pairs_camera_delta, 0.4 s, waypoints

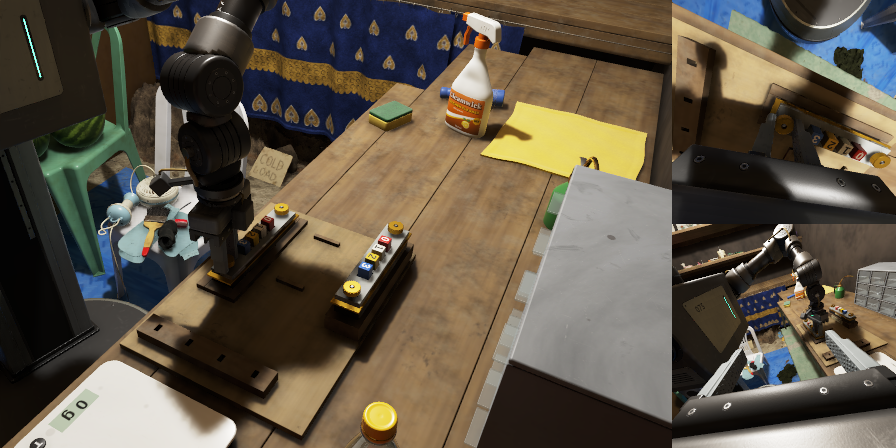R -513 -36 534, 60 -30 74, 78 43 -46, 110. L -171 54 880, -5 79 61, 29 -58 76, 24. Camera 655, 5 -79 -61

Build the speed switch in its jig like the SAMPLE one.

R: position x=+0 y=+0 z=+0 rotation rx=+0.0 ry=+0.0 rz=+0.0 | L: position x=+0 y=+0 z=+0 rotation rx=+0.8 ry=-11.4 rz=-8.9 grip=+15
